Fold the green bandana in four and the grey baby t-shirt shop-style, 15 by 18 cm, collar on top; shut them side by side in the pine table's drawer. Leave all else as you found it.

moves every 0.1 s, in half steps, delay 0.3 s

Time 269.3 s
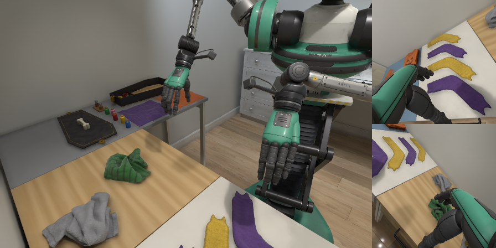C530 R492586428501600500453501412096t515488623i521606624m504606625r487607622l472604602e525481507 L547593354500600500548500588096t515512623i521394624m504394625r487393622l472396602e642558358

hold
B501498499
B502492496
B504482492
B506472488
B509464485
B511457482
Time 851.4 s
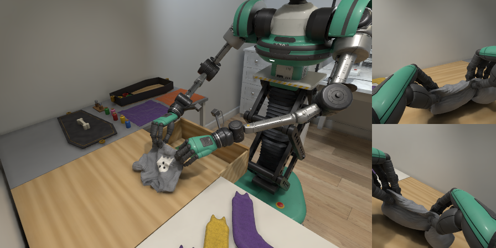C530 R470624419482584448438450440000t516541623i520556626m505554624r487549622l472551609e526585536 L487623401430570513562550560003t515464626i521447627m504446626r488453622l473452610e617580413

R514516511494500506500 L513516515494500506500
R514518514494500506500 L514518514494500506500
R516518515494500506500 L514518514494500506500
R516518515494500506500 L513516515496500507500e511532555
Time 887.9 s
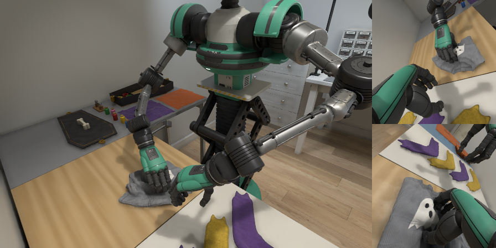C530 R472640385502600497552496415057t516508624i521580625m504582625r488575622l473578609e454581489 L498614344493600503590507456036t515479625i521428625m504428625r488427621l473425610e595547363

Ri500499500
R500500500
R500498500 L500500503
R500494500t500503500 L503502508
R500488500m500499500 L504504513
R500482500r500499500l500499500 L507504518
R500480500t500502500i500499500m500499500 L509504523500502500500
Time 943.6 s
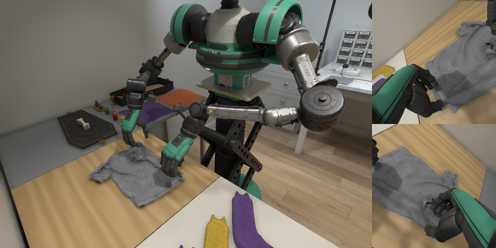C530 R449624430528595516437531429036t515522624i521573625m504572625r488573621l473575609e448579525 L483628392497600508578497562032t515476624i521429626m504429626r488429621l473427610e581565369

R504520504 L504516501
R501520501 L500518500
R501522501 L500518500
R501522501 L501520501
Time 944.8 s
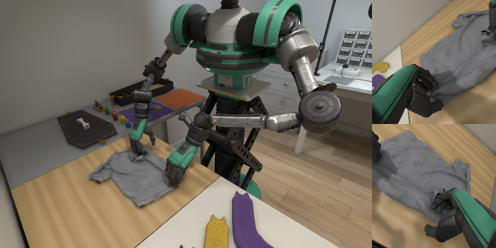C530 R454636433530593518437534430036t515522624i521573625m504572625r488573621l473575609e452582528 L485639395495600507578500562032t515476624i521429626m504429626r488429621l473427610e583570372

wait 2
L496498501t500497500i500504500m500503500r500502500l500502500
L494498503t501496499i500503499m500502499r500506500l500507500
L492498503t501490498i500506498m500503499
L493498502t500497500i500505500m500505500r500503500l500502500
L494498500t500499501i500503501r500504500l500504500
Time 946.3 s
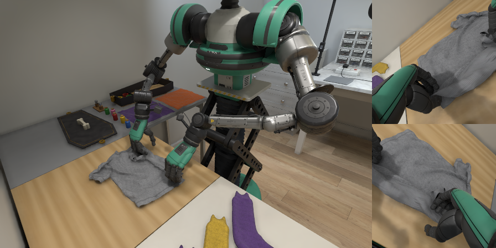C530 R454637433530594518437534430036t515522624i521573625m504572625r488573621l473575609e452582528 L483639395495600507578500562013t515467624i521440625m504438625r488441621l472440610e581571372

hold
hold
hold
hold
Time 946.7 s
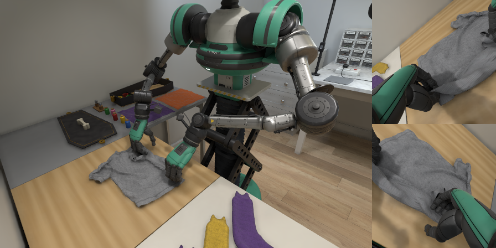C530 R454637433530594518437534430036t515522624i521573625m504572625r488573621l473575609e452582528 L483639395495600507578500562000t516458622i521444624m504442624r488444621l472442610e581571372

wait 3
R497498497 L500498500501500499500
R494498494 L499496499504500496500
R491500492501500499500 L497494497508500491500
R490500490 L496492496510500487500
R487500487e491496483 L494490494513500484500e477484489
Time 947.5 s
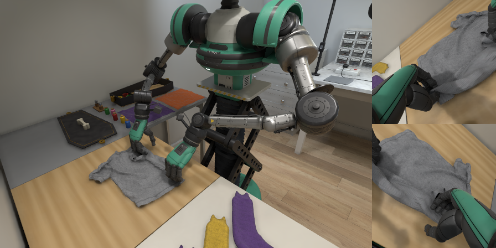C530 R453637433530594518437534430036t515522624i521573625m504572625r488573621l473575609e452582528 L483639395495600507578499562000t516457622i521443624m505444624r488446621l472444610e581570372

R484498485501500499500 L493490493514500483500
R483498486 L494492492514500483500
R484498485501500499500 L494496494515500481500
R484500485 L494498492515500481500
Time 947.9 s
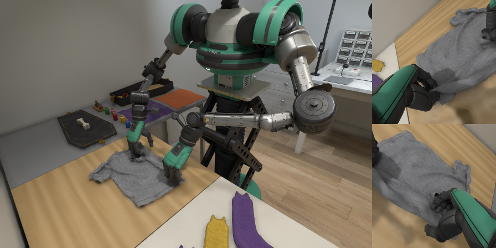C530 R451637431531593519438535430036t515522624i521573625m504572625r488573621l473575609e452582525 L483637394504599515578487562000t516457622i521443624m505444624r488446621l472444610e579569371

R484500485501500499500 L491498492514500483500
R484500485501500499500 L493498490514498483500
R484500485 L491498489514498483500m500502499
R486498486501500499500 L490498490515498481500
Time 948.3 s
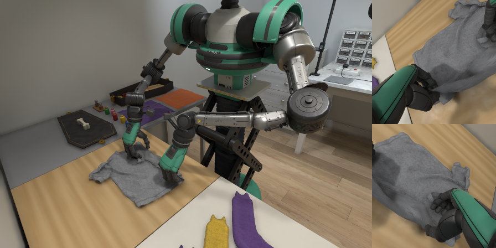C530 R448637428532593520438536430036t515522624i521573625m504572625r488573621l473575609e450582521 L482637393517595525575471559000t516457622i521443624m505444624r488446621l472444610e574567370

R486498486503500497500 L491500492515500481500
R484500485 L491500492514500483500
R484498485501500499500 L493500490513498484500
R484498485 L494502492511498486500
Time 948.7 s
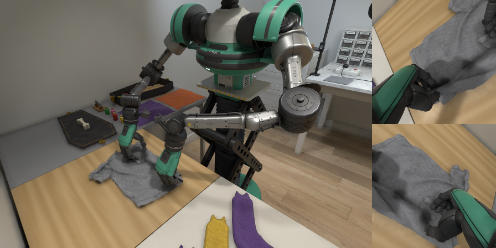C530 R445637425533592521439538431036t515522624i521573625m504572625r488573621l473575609e450582518 L481636392528589535570456556000t516457622i521443624m505444624r488446621l472444610e568566370

R484498485503500500500 L494504492511498486500
R484498485501500499500 L493504493511500486500
R484500485503502497500 L493504493511500486500
R483500486 L494504494510498487500
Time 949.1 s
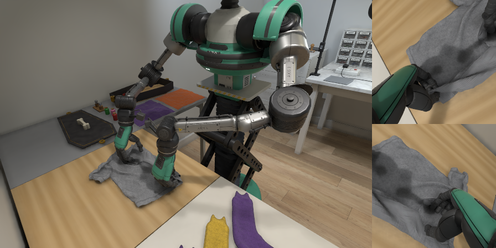C530 R442636422534591523439540431036t515522624i521573625m504572625r488573621l473575609e449582514 L480636390537583543564444553000t516457622i521443624m505444624r488446621l472444610e562566371

R489498486 L496504496508498489500
R491498492 L497504497507500490500
R494498494 L497502497506500494500
R496500496
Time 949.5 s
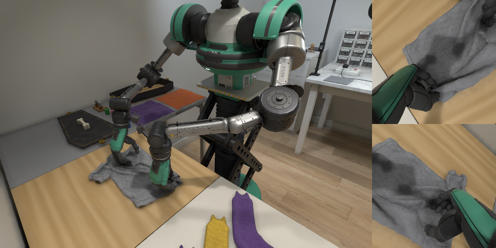C530 R439636419536590524439542432036t515522624i521573625m504572625r488573621l473575609e449581509 L479637389544575549558434549000t516457622i521443624m505444624r488446621l472444610e556566373

R499500499501500499500
hold
hold
hold
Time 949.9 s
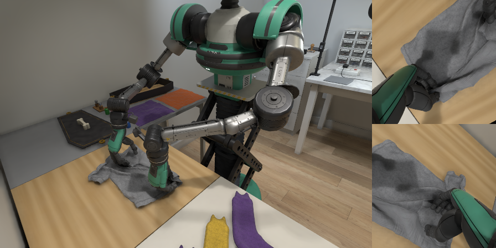C530 R437636417536590524439542432036t515522624i521573625m504572625r488573621l473575609e449581507 L478638389547572552555431546000t516457622i521443624m505444624r488446621l472444610e553566374

R500496500499500501500
R501490501
R503484503497500503500
R504482504497500503500
R509486508494500506500
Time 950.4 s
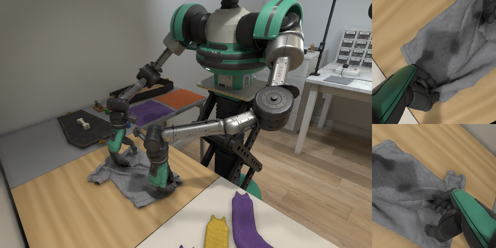C530 R437636417536590524439542432036t515522624i521573625m504572625r488573621l473575609e449581507 L478638389547572551555431546000t516457622i521443624m505444624r488446621l472444610e553566374

R516488515493500507500
R527492527492498509500
R536494535490498507500
R537498536490500507500
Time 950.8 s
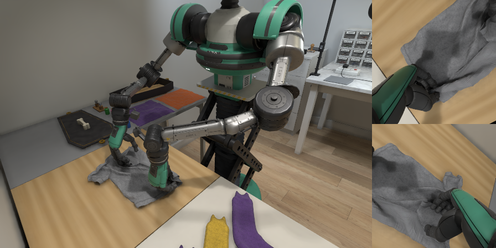C530 R439633419533592521438538431036t515522624i521573625m504572625r488573621l473575609e448581509 L478638389547572551555431546000t516457622i521443624m505444624r488446621l472444610e553566374

R533500532492500506500
R527508527494500506500
R520514520496500504500
R513516513
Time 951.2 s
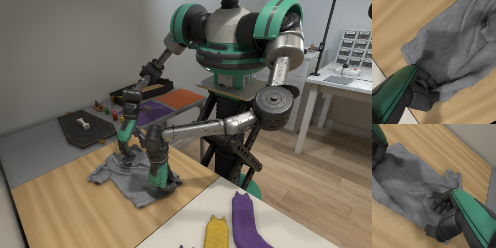C530 R445632425528595515436530429036t515522624i521573625m504572625r488573621l473575609e450581520 L478638389547572551555431546000t516457622i521443624m505444624r488446621l472444610e553566374

R507516507499500501500
R504514504
R501514501
R500510500
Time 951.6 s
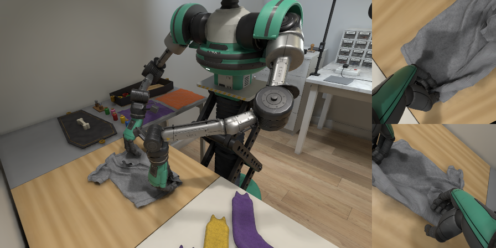C530 R448635428525596512436526428036t515522624i521573625m504572625r488573621l473575609e451581526 L478638389547572551555431546000t516457622i521443624m505444624r488446621l472444610e553566374

R501506499
R501502501
R503500503 L501500501
R506500506 L503500503
